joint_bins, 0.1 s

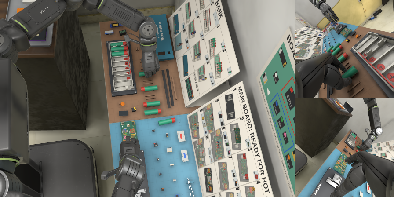R joints 98 52 -118 119 102 -34 -30, 409 -101 935, 0 0 -100, 9 100 0, 81, tips 13 -10 103, 18 89 104, 3 90 105, -11 90 102, -24 88 86. L joints 85 47 -114 72 138 -54 -90, 533 240 867, 0 0 -100, 2 100 0, 6, tips 13 -26 104, 13 -51 105, 5 -37 58, -8 -34 52, -17 -33 47. Torso joints 747. Base. Camera 417 -417 2140, 7 39 -92, 99 -16 1

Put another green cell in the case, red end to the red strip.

128 128 128 128 128 128 128 255 128 128 128 128 128 128 128 128 128 128 128 128 128 128 128 131 129 128 131 127 127 130 0 128 128 128 128 128 128 128 128 128 128 128 128 128 128 128 128 128 128 128
